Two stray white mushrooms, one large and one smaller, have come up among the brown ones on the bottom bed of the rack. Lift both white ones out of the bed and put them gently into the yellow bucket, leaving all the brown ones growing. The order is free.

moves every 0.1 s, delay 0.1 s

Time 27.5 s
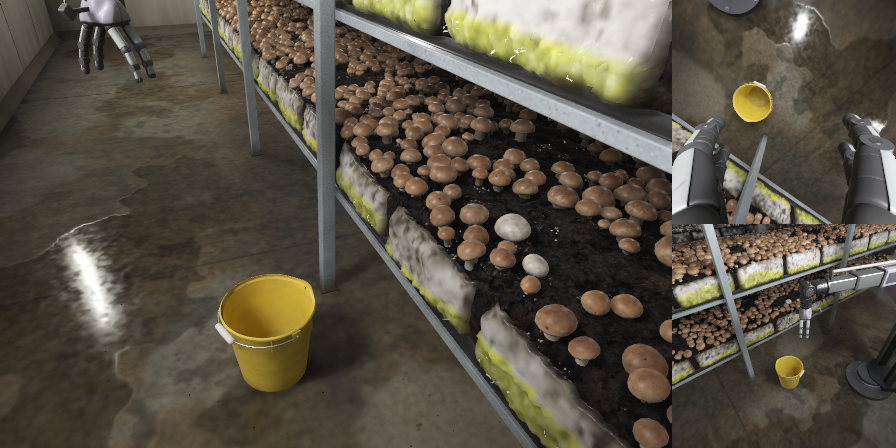C533 R382565502500600500409500542126t518426647i518574647m482574647r482426647e382503477

hold
R506500497501504500500t500501500
R515500491503511500500
R526500484504518500500t500502501i500496501m500496501r500504501
R536499478506524501500t500508503i500487504m500487504r500513504
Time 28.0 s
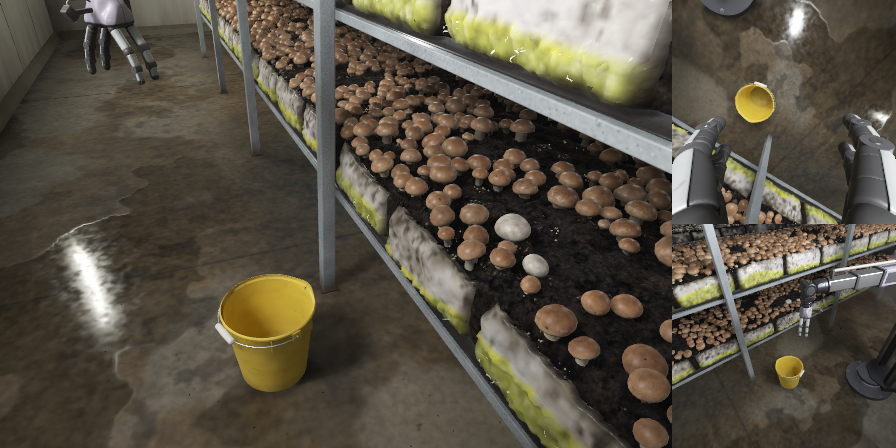C533 R386565499500600503414499552126t518427647i518574647m482574647r482426647e385503474

R542499475508529501500t500501501i500498501m500498501r500502501
R545498473508532502500t500509502i500487503m500487503r500513503
R548498472508534502500t500498498i500504498m500504498r500496498
R549497471509534502500t500502500i500495501m500495501r500505501
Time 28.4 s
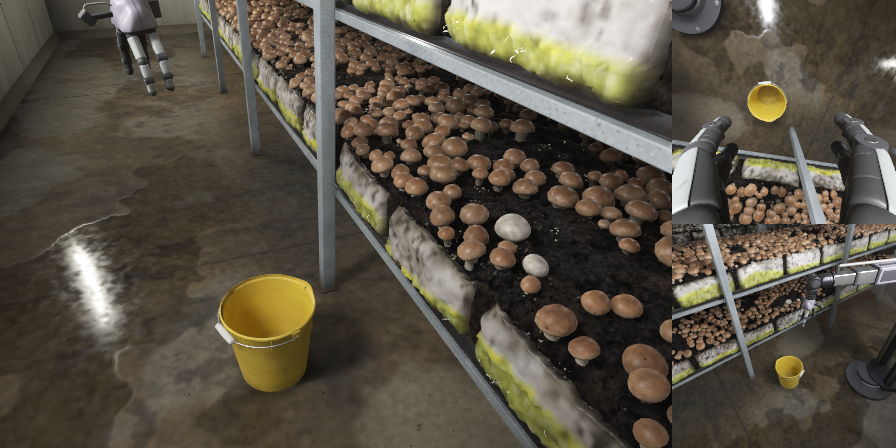C533 R405564489501599513445489583112t518435649i518563650m482563650r482437650e399503458

R548497471509533503500t500512502i500480502m500480502r500519502
R547496471509533503500t500500499i500503498m500503498r500497498
R548496472509533504500t500507500i500495500m500495500r500506500
R548495472509532504500t500495497i500512496m500512496r500489496
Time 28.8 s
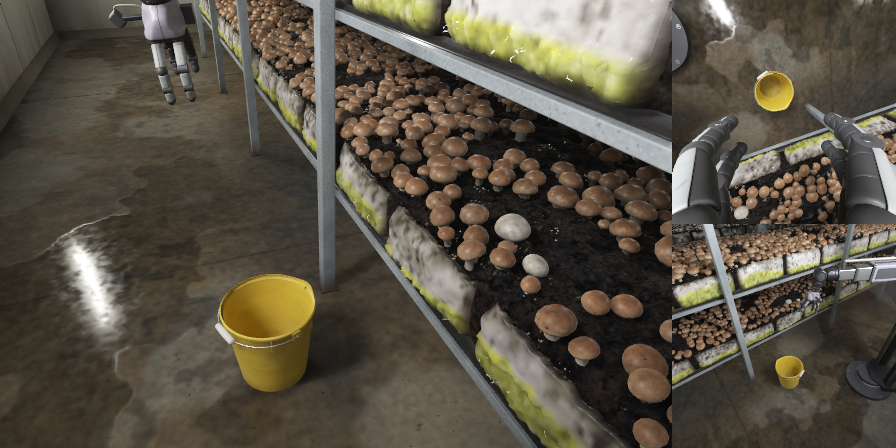C533 R426563477506597525492475597104t518438649i518558650m482558650r482442650e415503439

R547495472510532504500t500500499i500502499m500502499r500498499
R547495471510533504500t500497498i500508497m500508497r500492497
R547494471511533505500t500500499i500504498m500504498r500496498
R546493473511531505500t500501499
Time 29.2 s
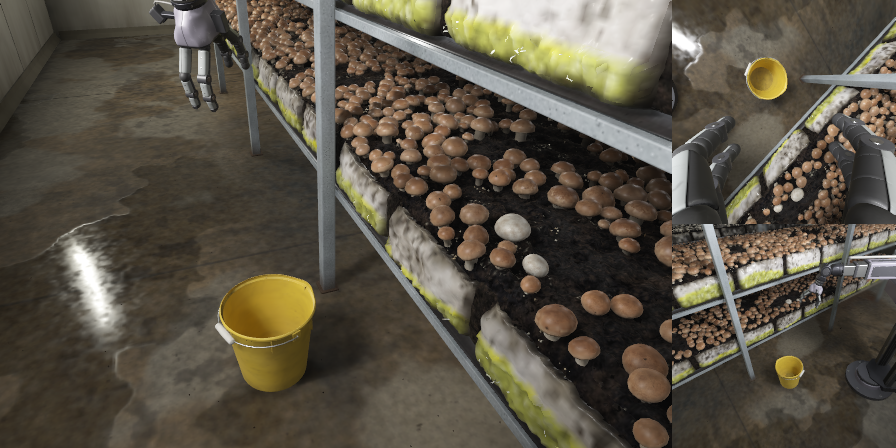C533 R449560464514592536544462581111t518437647i518565647m482565647r482436647e431503419

R548493472511531505500i500497500m500497500r500503500
R548492472512531505500t500507501i500493502m500493502r500507502
R547492472512531505500t500502500i500498500m500498500r500502500
R547492472512531505500t500502501i500496501m500496501r500504501
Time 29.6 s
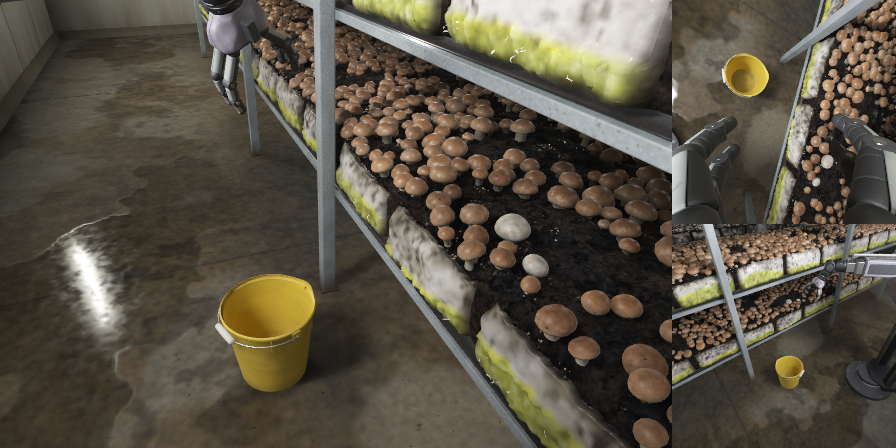C533 R470557452524587543577456545103t518442647i518561648m482561648r482440648e442503405

R547491472513531505500t500510501i500482501m500482501r500518501
R547490472514530505500t500499499i500500499m500500499r500500499
R546490473515528506500t500499499i500501498m500501498r500498498
R546490473515528506500t500503499i500496499m500496499r500504499
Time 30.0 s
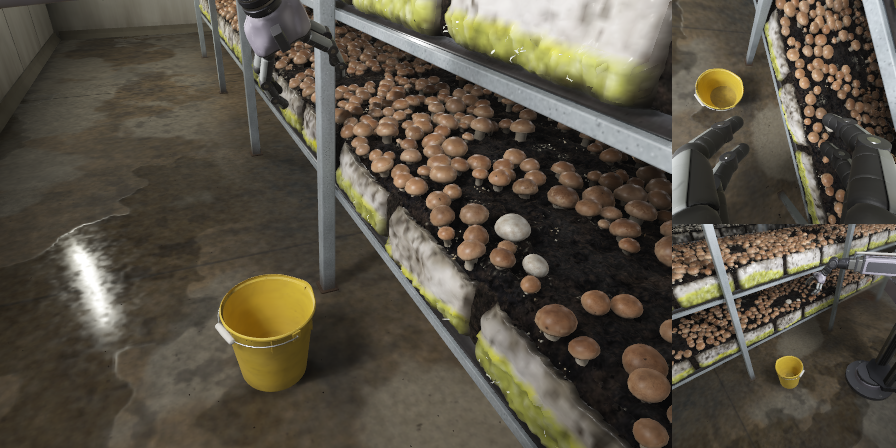C533 R491553441537580547591459498096t518443647i518556647m482556647r482445647e453503393

R547489473516529505500t500500499i500500499m500500499r500500499
R546489473516528505500t500506500i500492500m500492500r500508500
R546488473517527505500t500499500i500502500m500502500r500498500
R545488474517526505500i500501500m500501500r500499500
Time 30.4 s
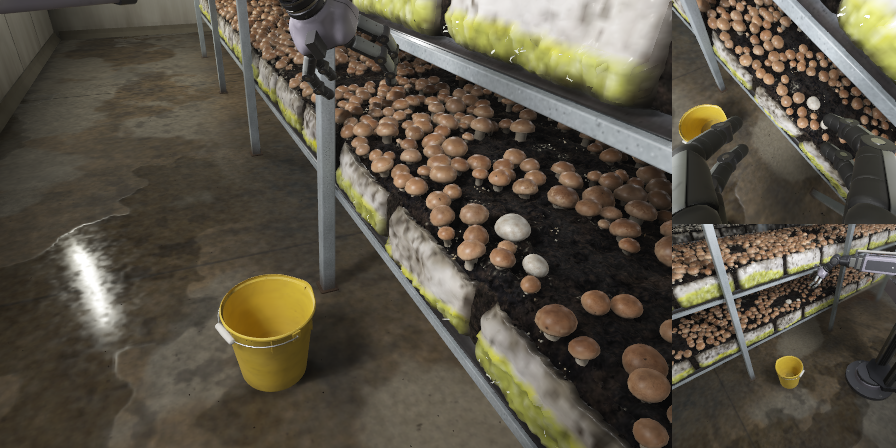C533 R509549431548574548586471458087t518448646i518551647m482551647r482450647e460503385

R545488474517525505500t500499500
R542489476517523504500t500501500
R534490480514519503500i500499500m500499500
R524493486510513502500
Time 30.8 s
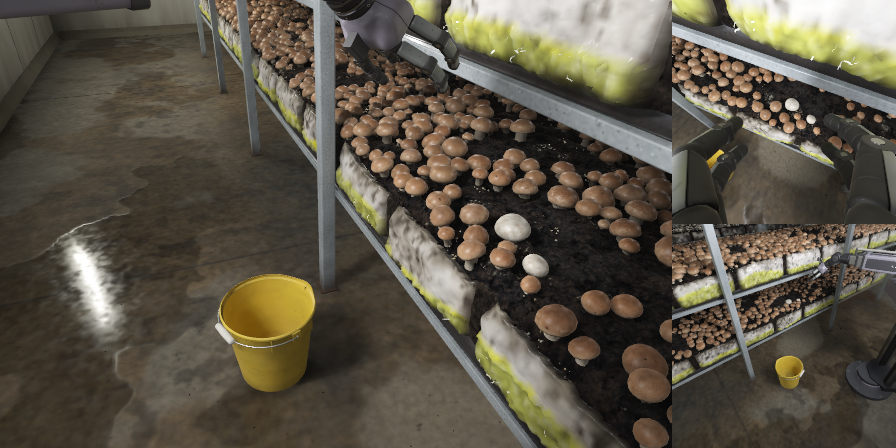C533 R529543419560565546565494424089t518447647i518553647m482553647r482447647e472503376

R515495491506508501500
R507498496503504500500
R502499499
hold
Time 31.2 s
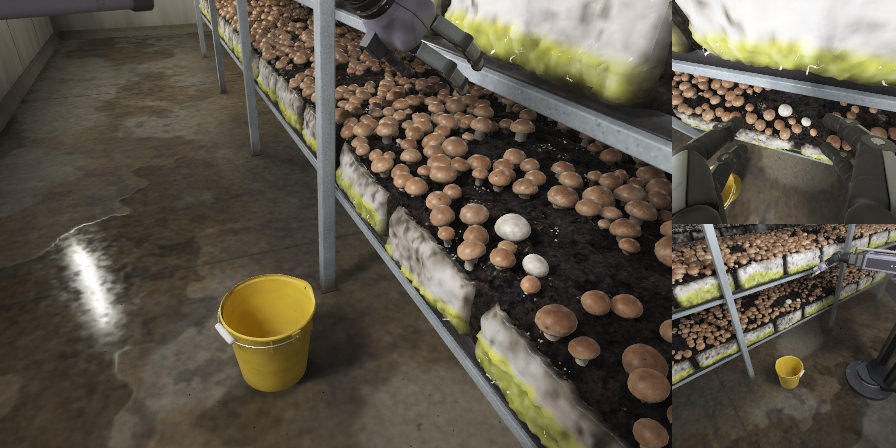C533 R533542417563563546559500419088t518448647i518552647m482552647r482447647e475503374

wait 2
R500502500
R500505500e500505500
R500509500e499509500
R500513500e499513500
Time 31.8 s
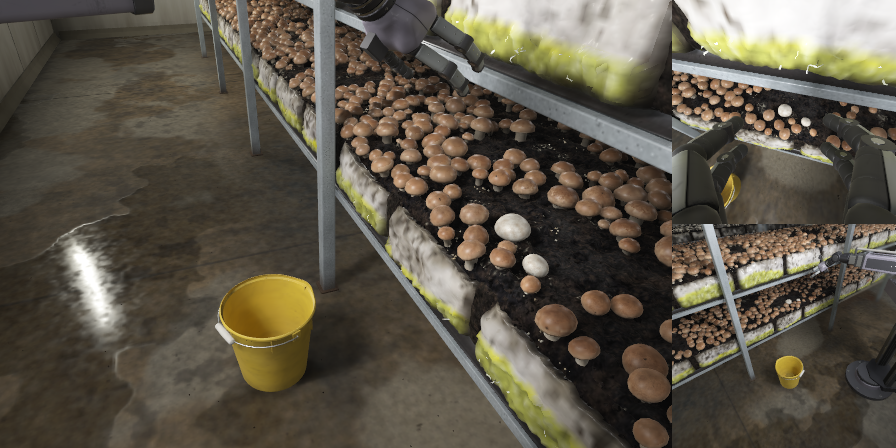C533 R534543417563563545559500419088t518448647i518552647m482552647r482447647e475505374

R500517500e499517500
R500521500e500520500
R500525500e501522501
R500527500e502522502
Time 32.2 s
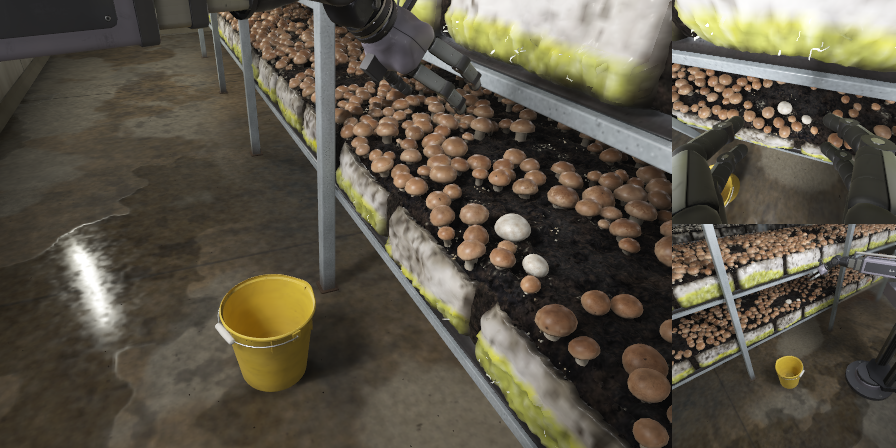C533 R534550417563563545559500419088t518448647i518552647m482552647r482447647e475511374

R500528500e502522502
R500527500501501499500e501522501
R500525500e500522500
R500525500e501522500
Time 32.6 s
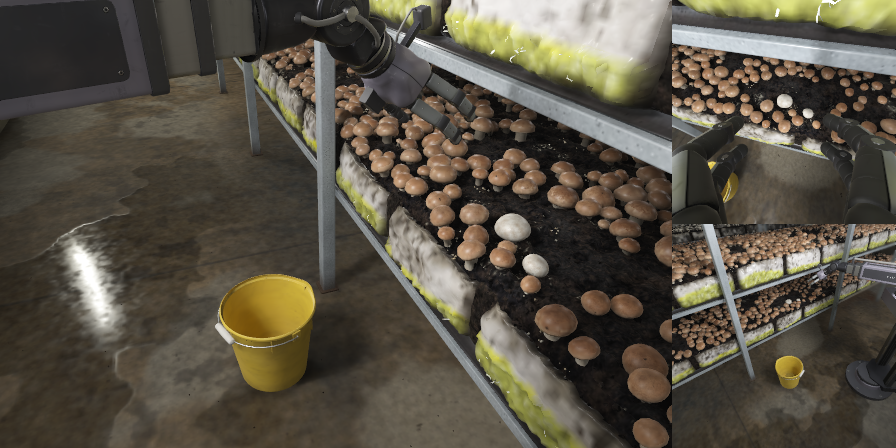C533 R534562417562564544558500419088t518448647i518552647m482552647r482447647e475524375

R500526500e501522500
R500526500e501522500
R500525500e501522500
R500526500e501522500
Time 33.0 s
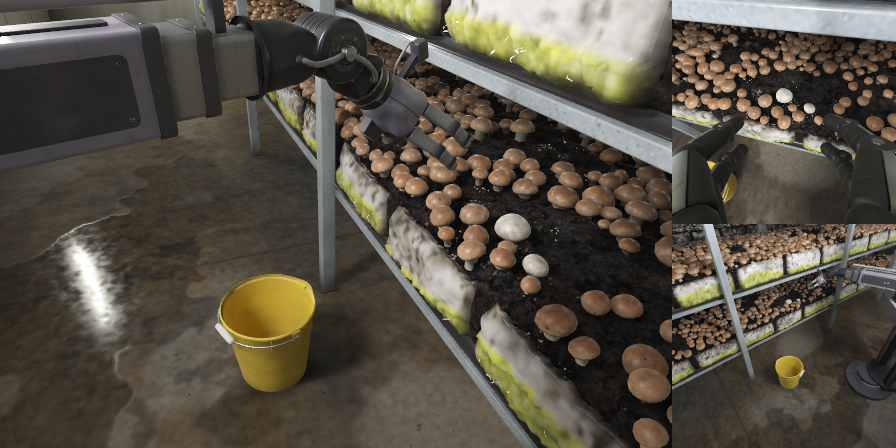C533 R534572417562564544558500419088t518448647i518552647m482552647r482447647e475534375

R500526500e501523500
R500525500e501522500
R500525500e501522500
R500526500e501522500
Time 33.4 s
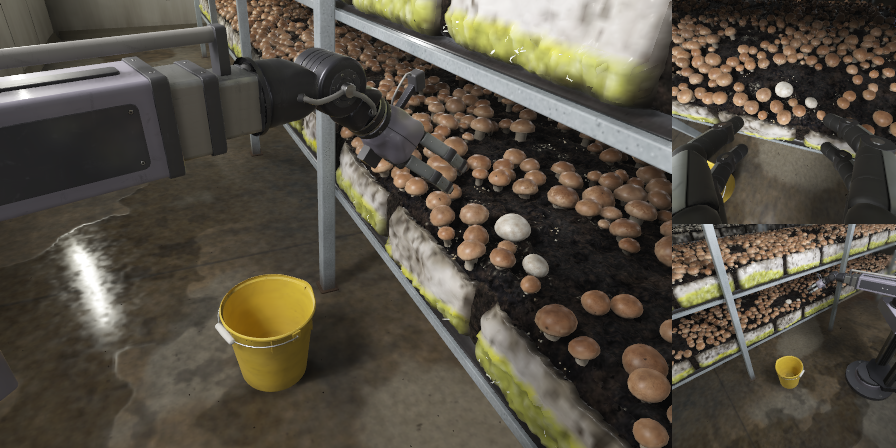C533 R534581417562564544558500419088t518448647i518552647m482552647r482447647e475541375

R500525500e501522500
R500526500e501522500
R500525500e501522500
R500525500e501522500
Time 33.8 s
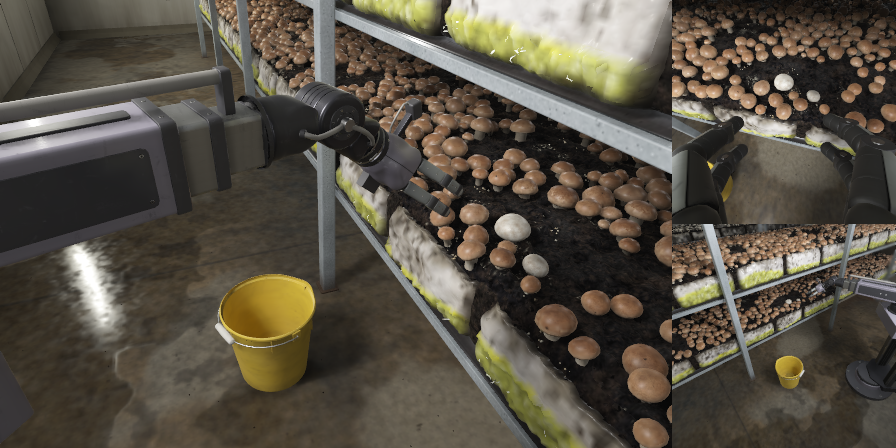C533 R534591417562564544558500419088t518448647i518552647m482552647r482447647e475551375

R500525500e501522500
R500526500e501522500
R500526500e501522500
R500525500e501522500
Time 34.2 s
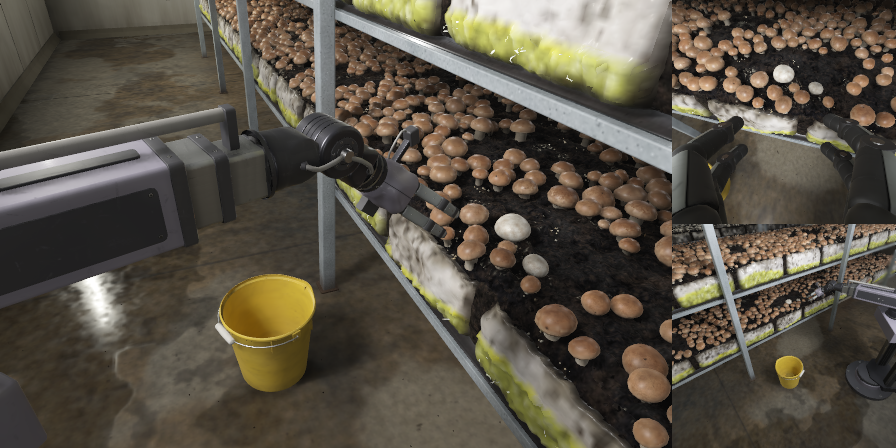C533 R534602417562564544558500419088t518448647i518552647m482552647r482447647e475564375

R500524500e500522500
R500523500e500522499
R500519500e498522498
R500514500e499516499
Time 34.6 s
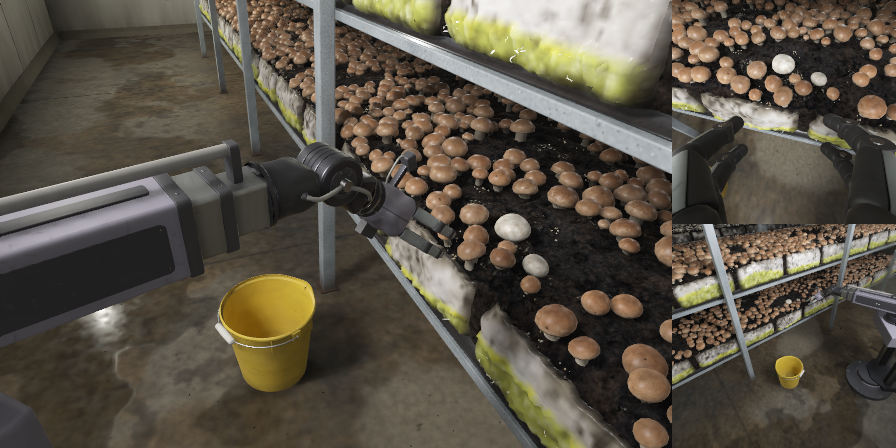C533 R534610417563564545558500419088t518448647i518552647m482552647r482447647e475571375

R500508500e500509499
R500503500e500503500
hold
hold
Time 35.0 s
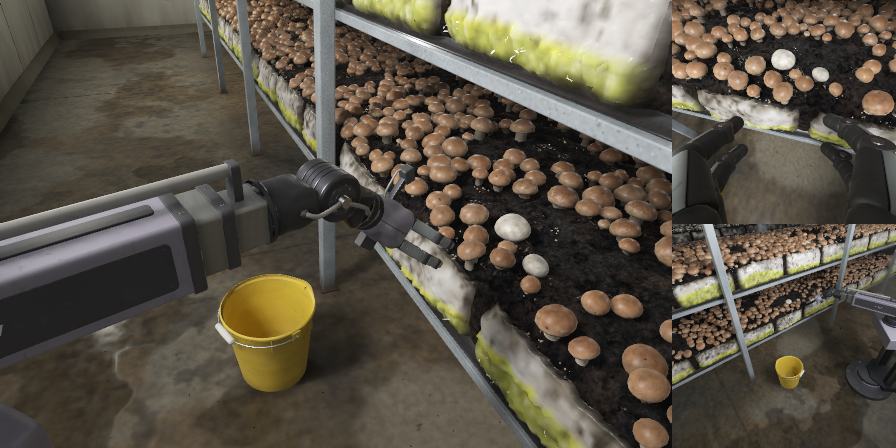C533 R534614417563563545558500419088t518448647i518552647m482552647r482447647e474576375

R507500506500498500500
R517501512500497500500
R527501518500496501500
R533501521500494501500
R538501525500493500500t500504500i500494500m500494500r500506500
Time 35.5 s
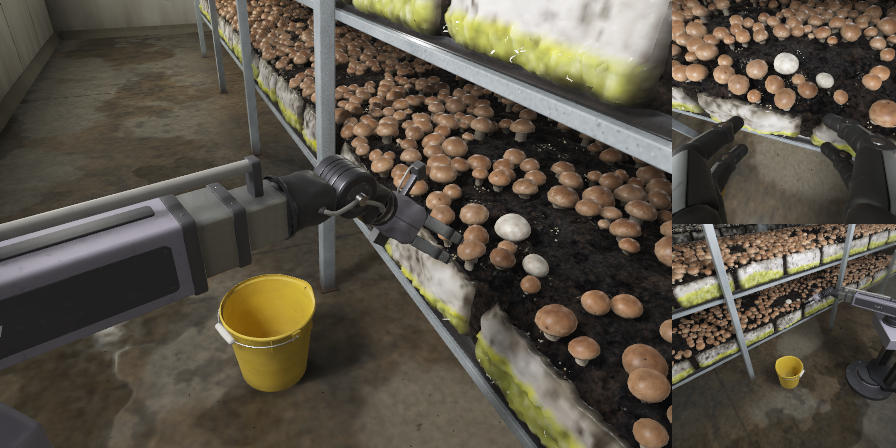C533 R542615423561563548562500422088t518448647i518552647m482552647r482447647e486576380

R539501527499493500500t500501500i500500499m500500499r500501500
R540501528499493500500i500501500m500501500
R542501528500493501500
R540501526500493501500
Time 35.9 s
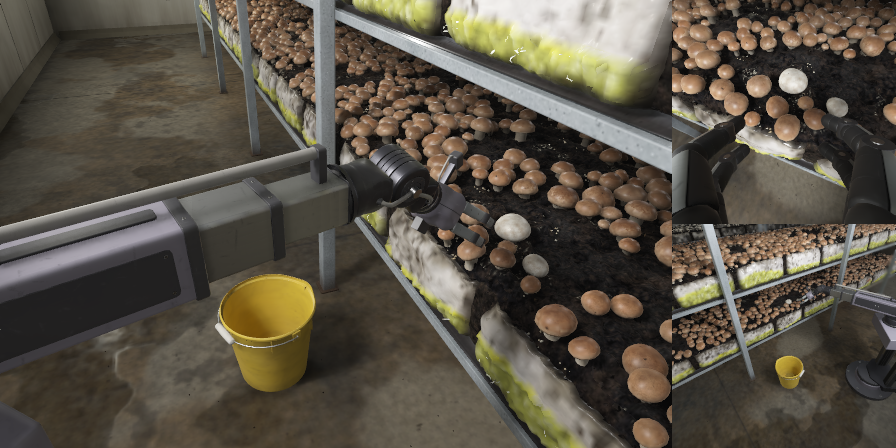C533 R556615433556564553569499428085t518449647i518550646m482550646r482449647e501576387

R540501527500493500500
R541501528500493500500
R540501527500493500500
R539501525500493500500
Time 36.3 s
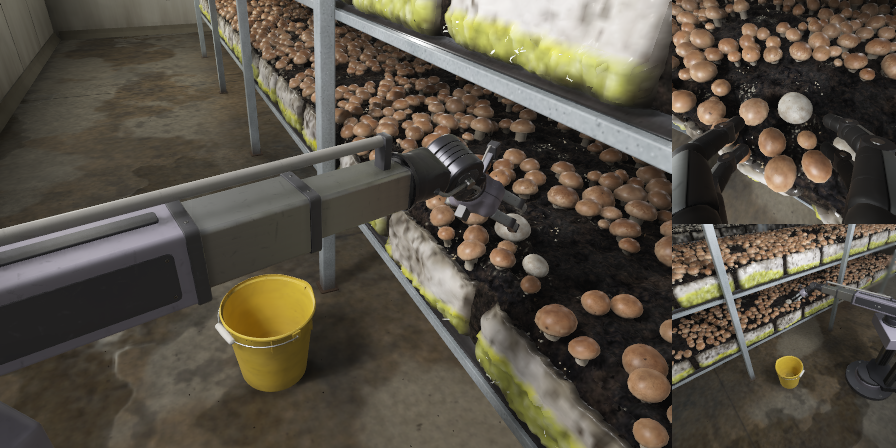C533 R576616447548565559577500436087t518449647i518552647m482552647r482449647e527576399

R534501523499494500500t500501500r500501500
R527501518500496500500i500499500m500499500r500500499
R518500512500497500500
R509500506
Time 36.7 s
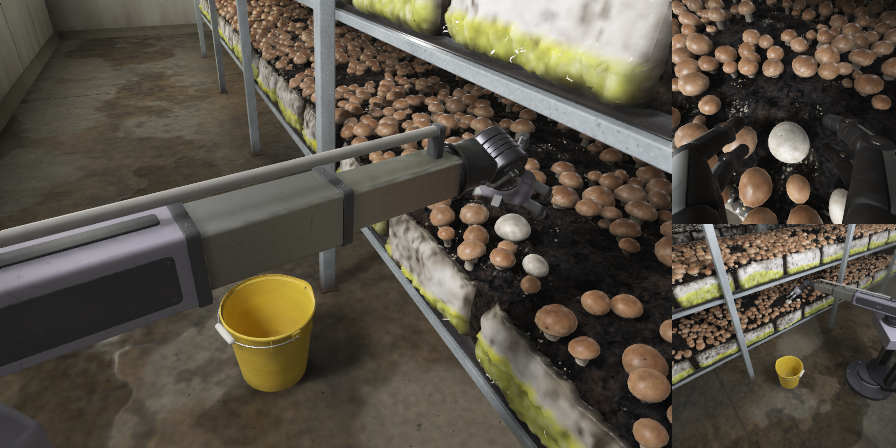C533 R588616456544566562582500442086t518449647i518552647m482552647r482449647e540576405

R504500503
Rr500500501
hold
hold
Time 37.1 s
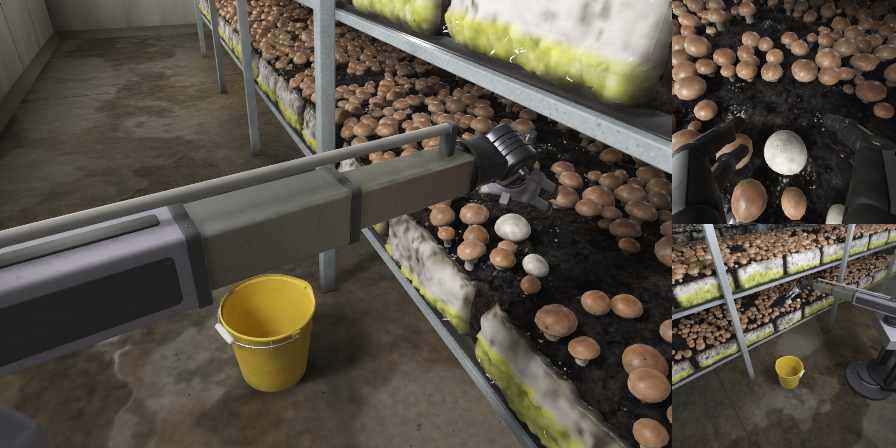C533 R591616457543566562582500443085t518449647i518551647m482551647r482449647e543576406

R500505500497499502500t500502500i500497500m500497500r500504500
R501511501494498505500t500509500i500487500m500487500r500514500
R503517502491498507500t500504500i500496500m500496500r500503500
R503520502488498508500t500506500i500490500m500490500r500509500
R502521502486499509500t500515499i500479497m500479497r500520497
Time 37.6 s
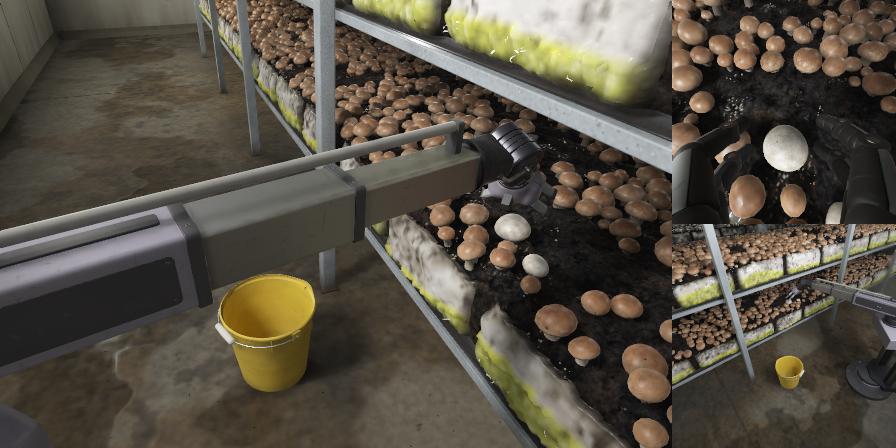C533 R591622458536575556584500446072t518455647i518544647m482544647r482456647e548576411

R502520501486499509500t500499500i500502500m500502500r500498500
R501518501486499509500r500491500
R501516502486500509500m500514501
R501513502488500508500m500506500
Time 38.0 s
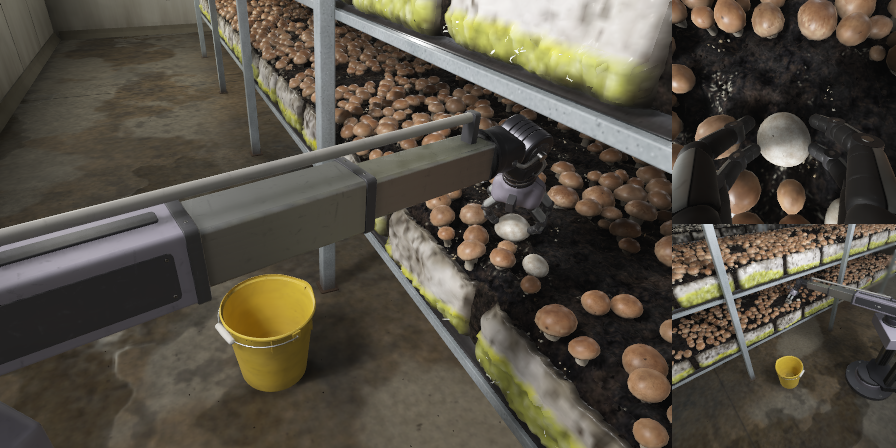C533 R591630458525588539585500447069t518456647i518542647m482542647r482458647e556576421

R501510501490500507500
R501506500493500505500
R500504501495500503500
hold
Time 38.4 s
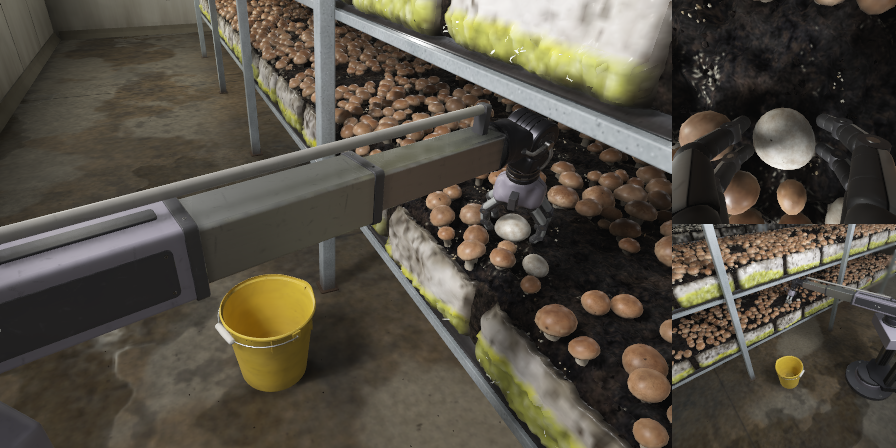C533 R591634458517595527585500447073t518455647i518544647m482545647r482455646e560576428

hold
hold
R500500500t500505500i500495500m500495500r500505500
hold
Rt500505500r500505500
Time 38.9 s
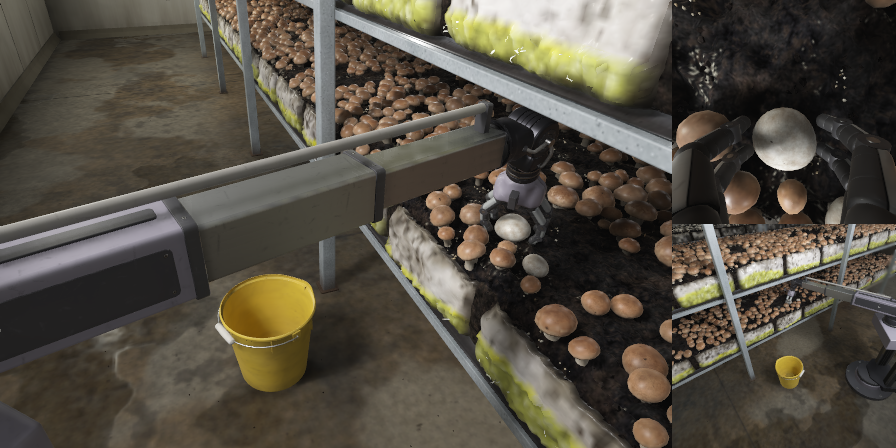C533 R591634458516595526585500447069t518458647i518542647m482543647r482457646e561576428

Rt500505500i500495500m500495500r500505500
Rt500505500i500495500m500495500r500505500
Rt500505500i500495500m500495500r500505500
Rt500505500i500495500m500495500r500499500
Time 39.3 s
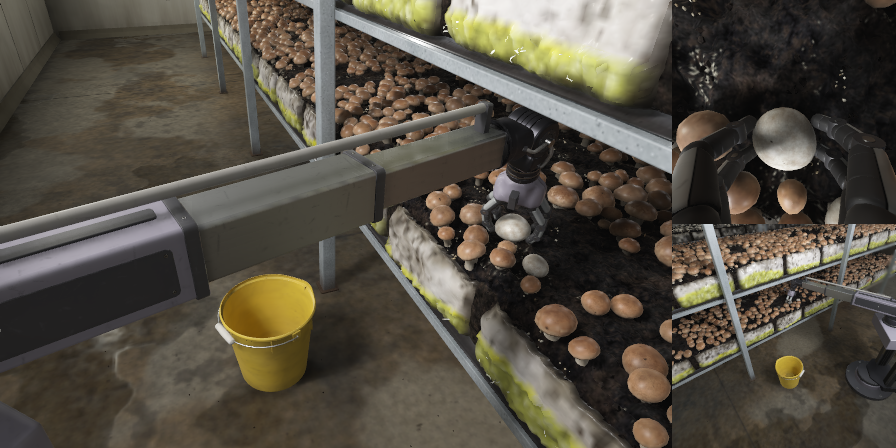C533 R591634458516595526585500447057t518464647i518537647m482538647r482462647e560576428

Rt500505500i500500499m500495500r500499500
Rt500502499i500495499m500496499r500505499
Rt500506499i500490498m500491498r500511499
R500499500502500499500r500510499
R500496499505500497500
R499492499508500494500
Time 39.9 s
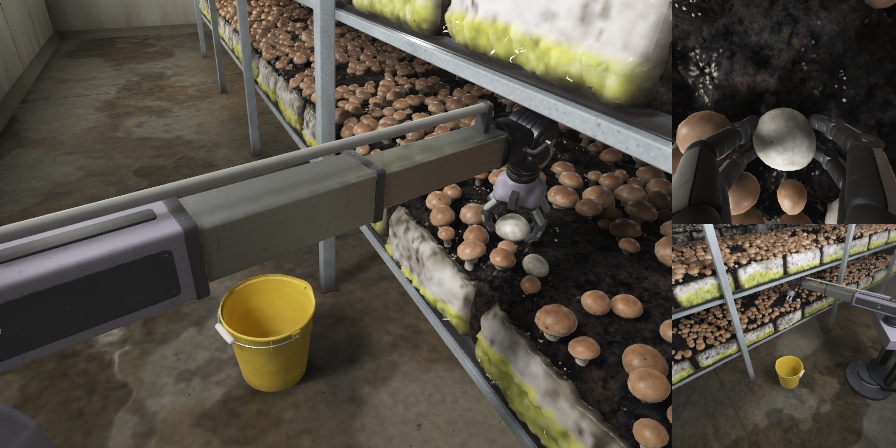C533 R591634458517595528585500447052t518467647i518535646m482535646r482463646e560576426

R499489498511500492500
R499485498514500491500i500493499
R499482498515500491500
R499481499514500491500
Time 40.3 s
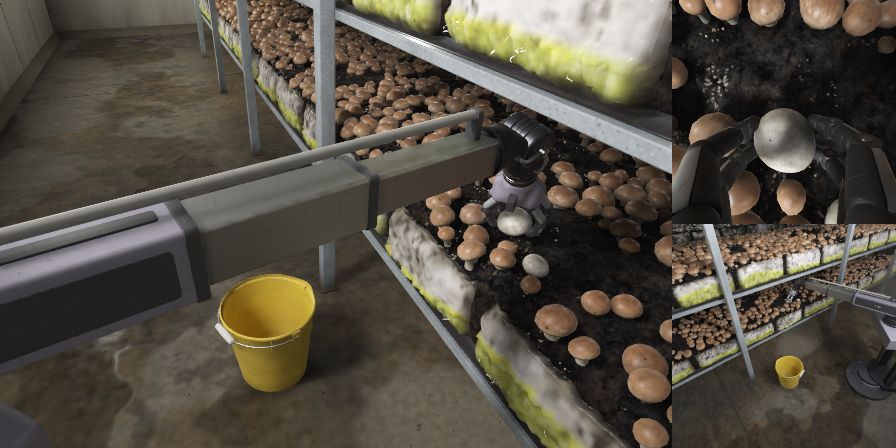C533 R591630458526587541585500447050t519468647i518534646m482533646r482464646e554576419

R499479499514500491500
R499481499512500492500
R500486499508501495500
R500492500505500497500
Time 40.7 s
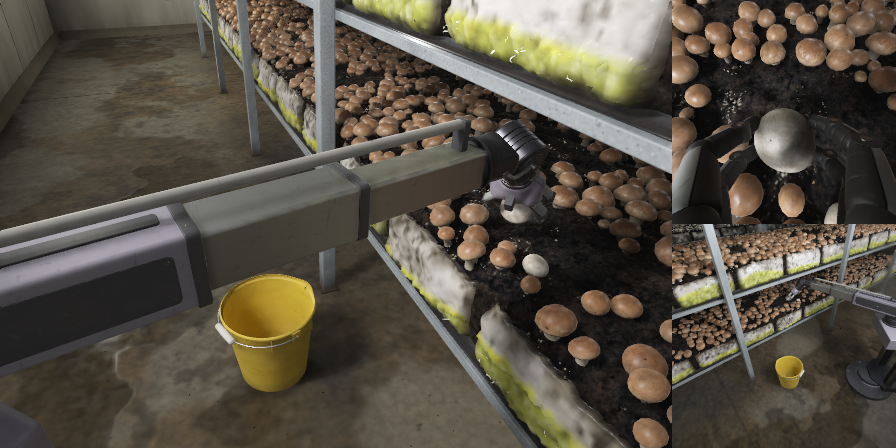C533 R591621458536574557585500447049t519468647i518534646m482533646r482464646e548576409

hold
R500499500
hold
hold
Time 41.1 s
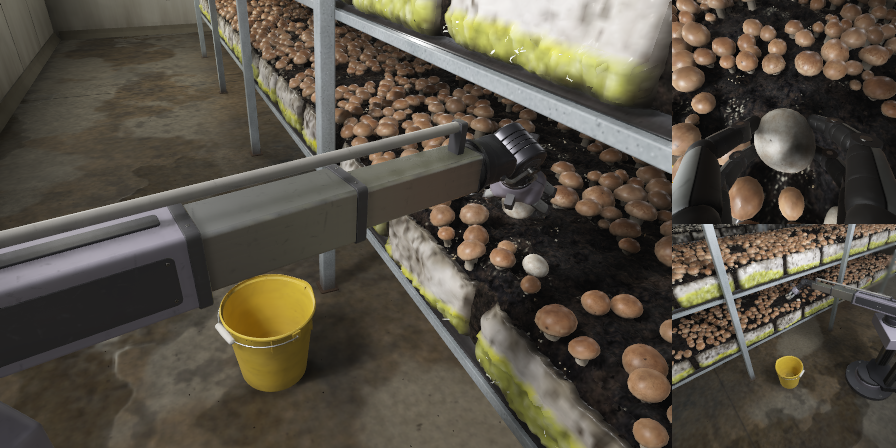C533 R591619458538570561585500447049t519468647i518534646m482533646r482464646e547576408

R491498503501500499500
R480495505503500498500
R469493508504499497500
R464492510504498497500
R457494512503498498500
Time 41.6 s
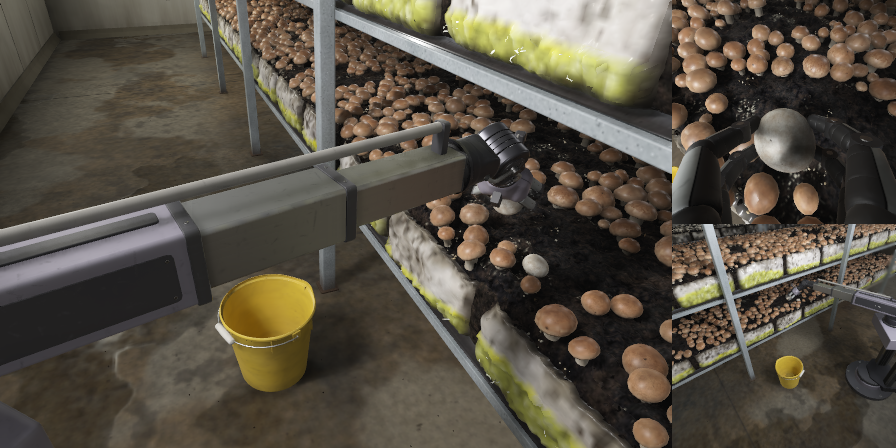C533 R584617460539567563585500447049t519468647i518534646m482533646r482464646e539576408

R454497513502499499500
R451500514500498500500
R449502515499498501500
R448503515499498501500
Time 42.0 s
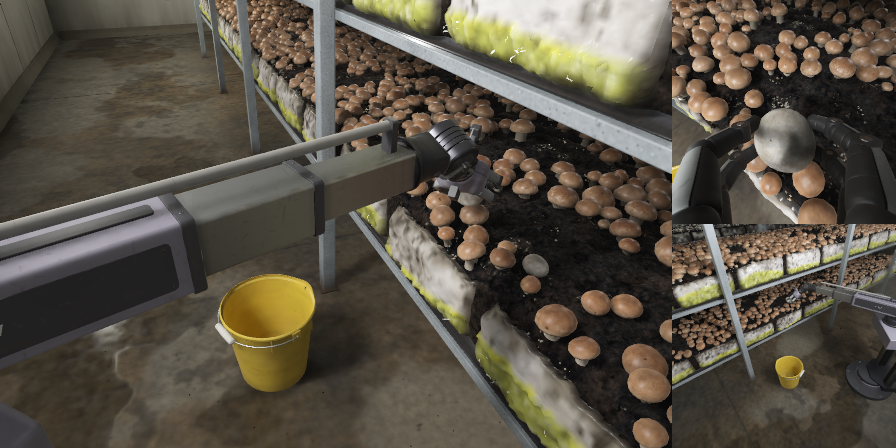C533 R564615465539564566586500449049t519468647i518534646m482533646r482464646e520576410

R448503515498498501500m500494500
R448504515498498502500
R449505515498498502500
R449507515496497503500i500494500m500494499
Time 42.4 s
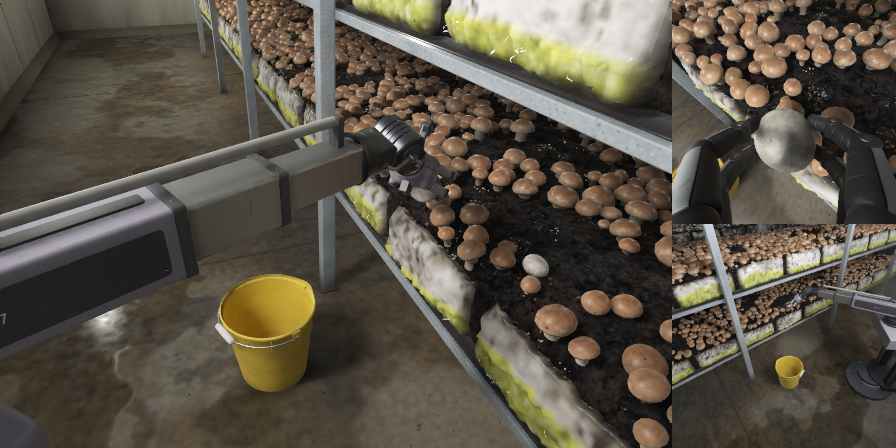C533 R539617472536567565588500452049t519468647i518534646m482533647r482464646e497576416

R451511515493497503500
R453515515491497505500
R452516515489497506500
R452517515488497506500
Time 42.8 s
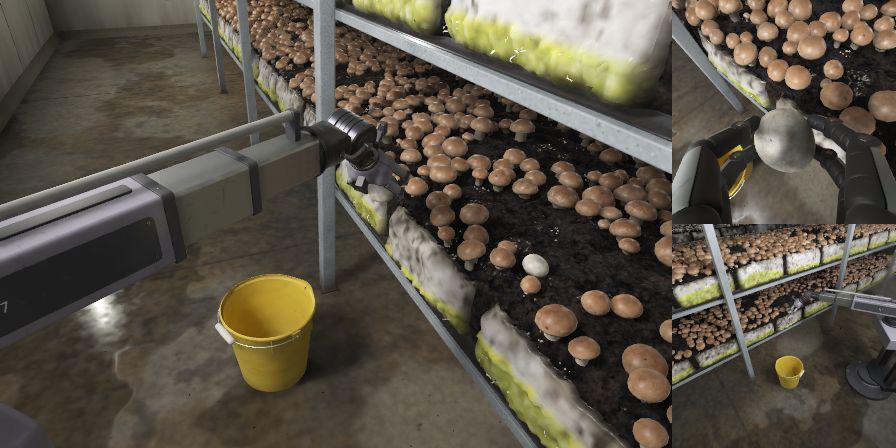C533 R520621477530574560589500455049t519468647i518534647m482533647r482464646e485576422

R452517516487497506500
R452516516487497507500
R452514516487497507500
R451513516487497506500
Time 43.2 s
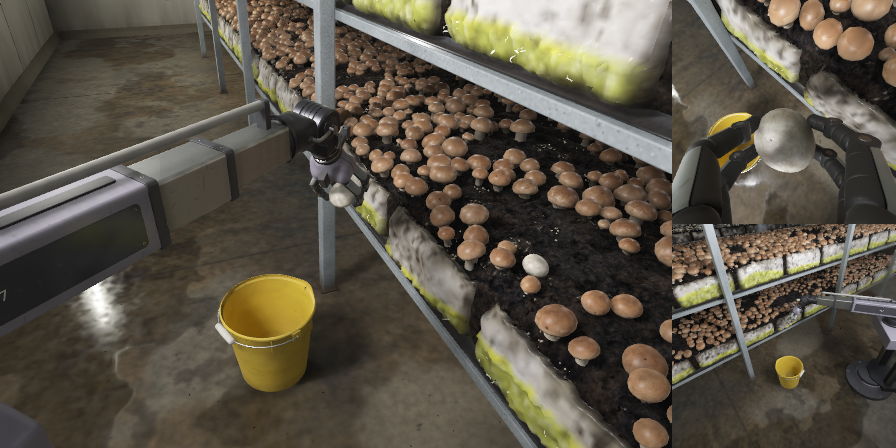C533 R497630484520587544591500459049t519468647i518534647m482533647r482464646e469576438

R450512517487496506500
R450511517487496506500
R450509517486497506500
R450508516486497506500
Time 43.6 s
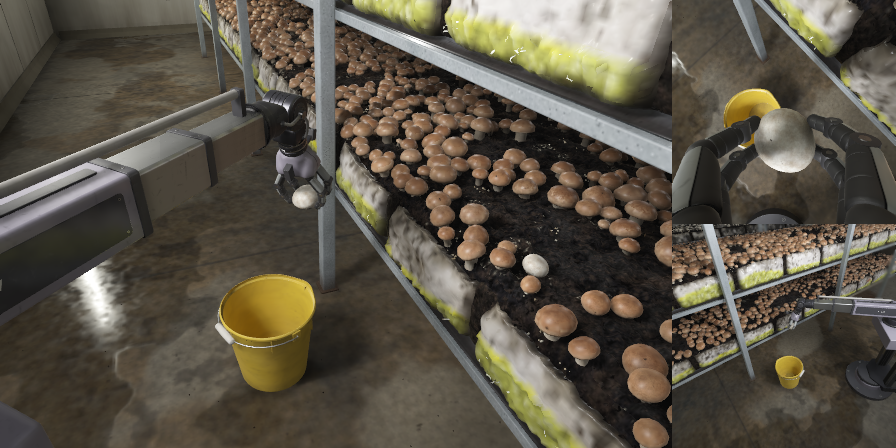C533 R478634490512595529593499464049t519468647i518534647m482533647r482464646e459576450

R451506516487497506500
R453504516488497506500
R456503515488497505500
R468501511491498503500
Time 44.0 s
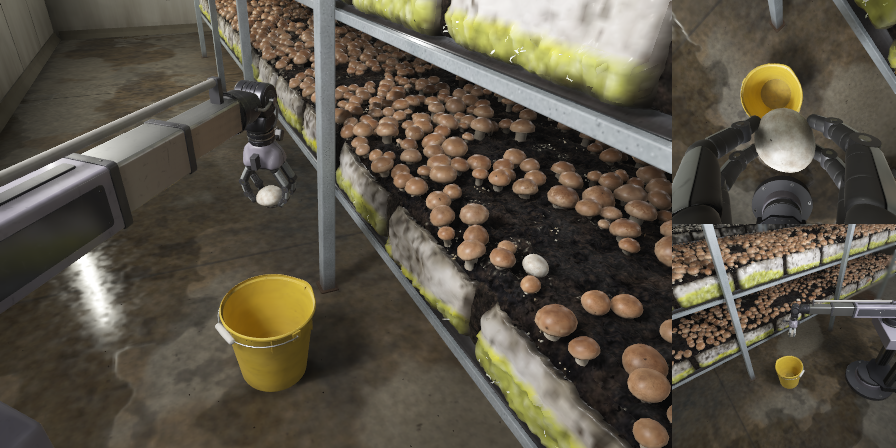C533 R453637497503600508595500468049t519468647i518534647m482533647r482464646e442576470

R479500507494498502500
R490500503
R497500501499500501500
hold
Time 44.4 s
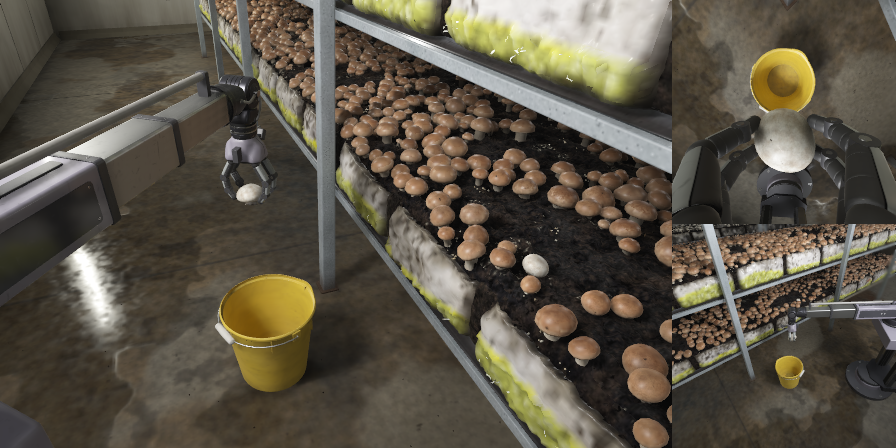C533 R446637499501600500595499470049t519468647i518534647m482533647r482464646e438576475

hold
R500501500
R500504500e500504499
R500509500e500509499
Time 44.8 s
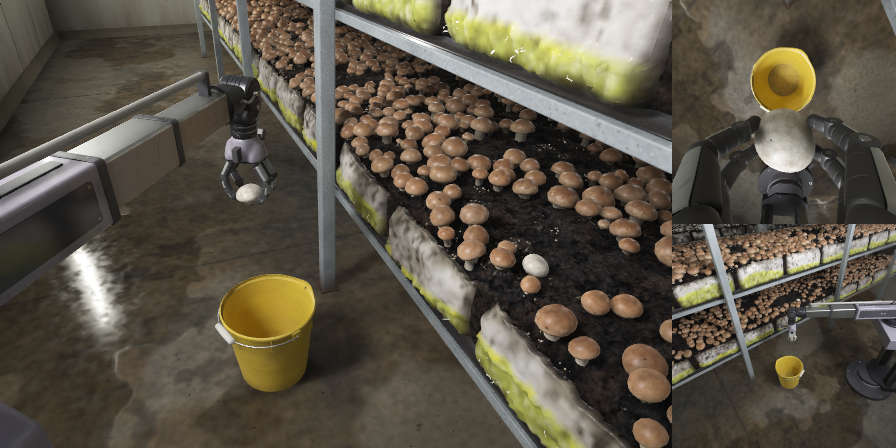C533 R446638499500600500595500470049t519468647i518534647m482533647r482464646e438576475

R500514500e500514500
R500518500e500518500
R500522500e500521500
R500526500e500522500
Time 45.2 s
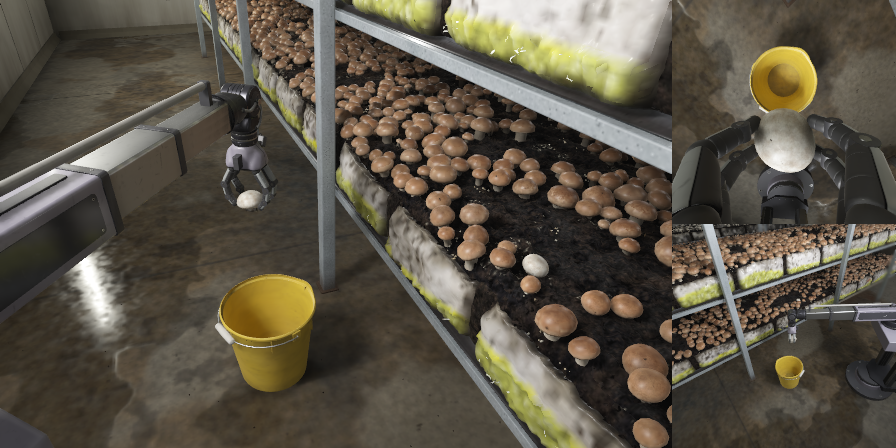C533 R446643499500600500595500470049t519468647i518534647m482533647r482464646e438581475

R500530500e500523500
R500528500e500522500
R500528500e500522500
R500529500e500522500
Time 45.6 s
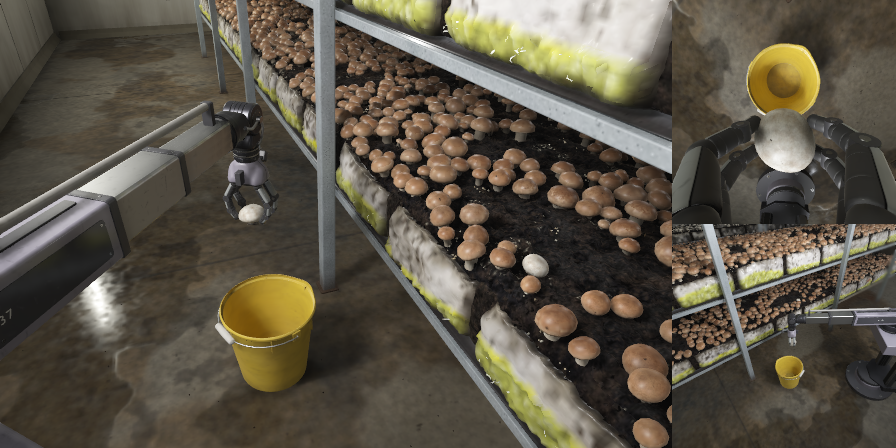C533 R446653499500600500595500470049t519468647i518534647m482533647r482464646e438591475

R500529500e500522500
R500529500e500522500
R500529500e500522500
R500528500e500522500
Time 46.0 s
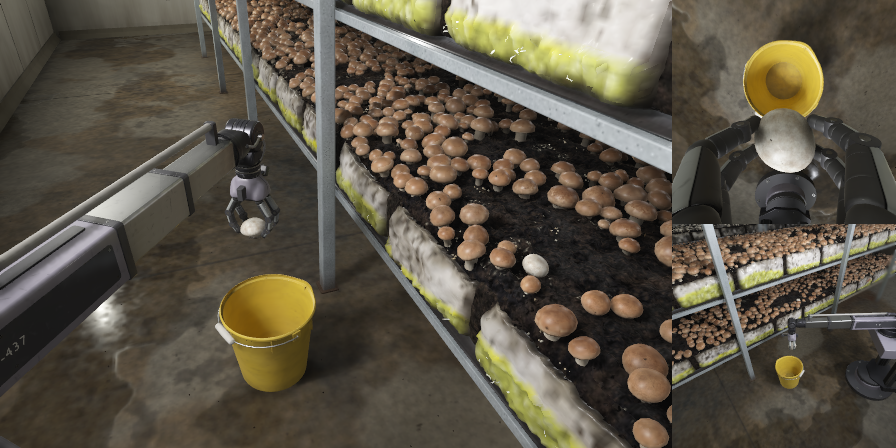C533 R446663499500600500595500470049t519468647i518534647m482533647r482464646e438601475

R500529500e500522500
R500529500e500522500
R500528500e500522500
R500529500e500522500
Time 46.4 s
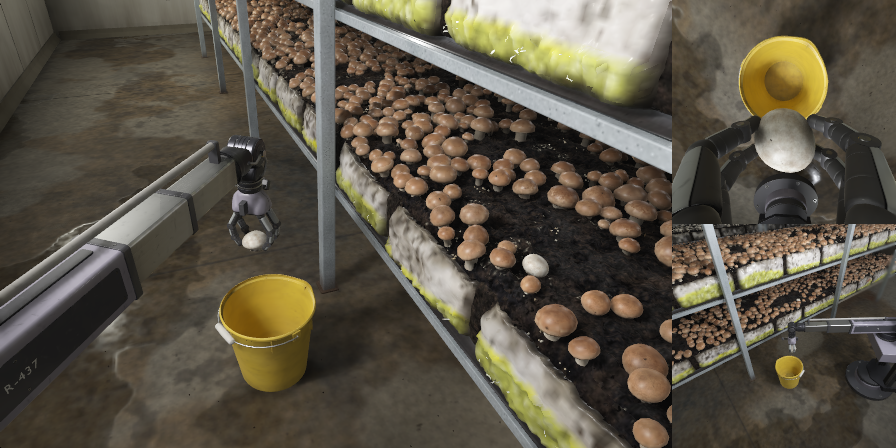C533 R446674499500600500595500470049t519468647i518534647m482533647r482464646e438614475

R500529500e500522500
R500529500e500522500
R500528500e500523500
R500529500e500522500
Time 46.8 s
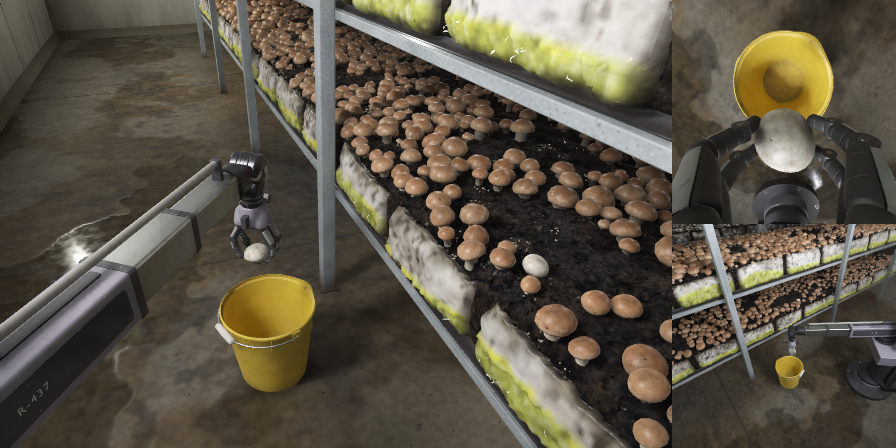C533 R446684499500600500595500470049t519468647i518534647m482533647r482464646e438624475

R500529500e500522500
R500528500e500522500
R500528500e500522500
R500527500e500523500
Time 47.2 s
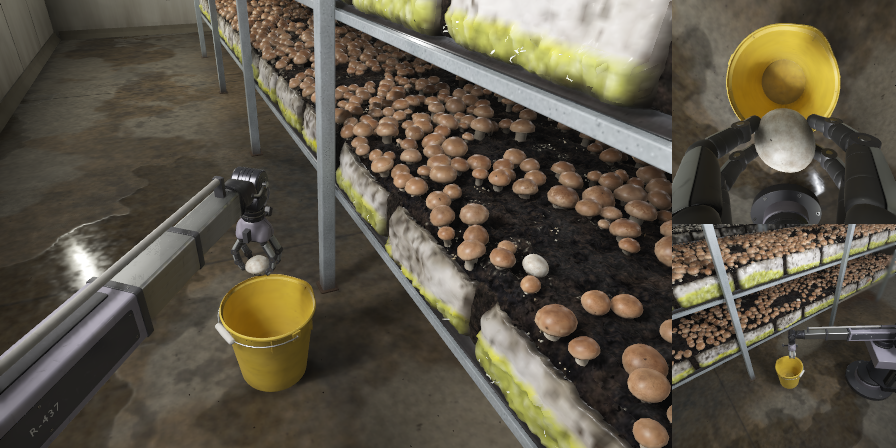C533 R446694499500600500595500470049t519468647i518534647m482533647r482464646e438634475

R500523500e500522500
R500518500e500518500
R500510500e500510500
R500503500e500504500
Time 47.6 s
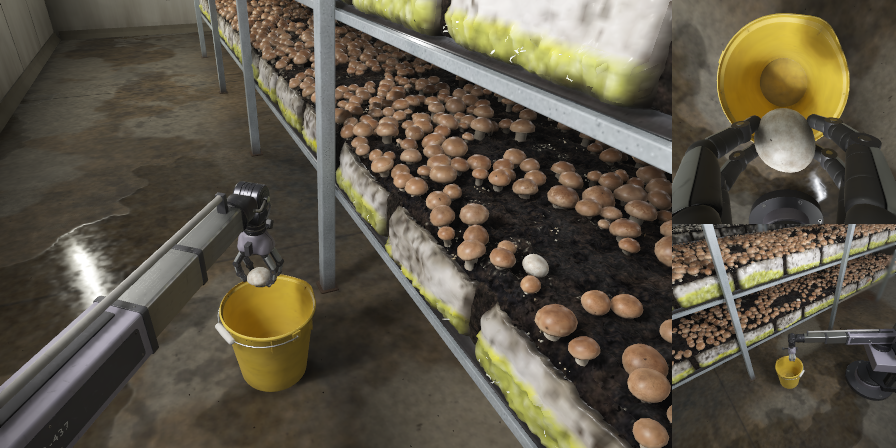C533 R446703499500600500595500470049t519468647i518534647m482533647r482464646e438641475

hold
hold
R500501500
R500503500
R500507500e500508500
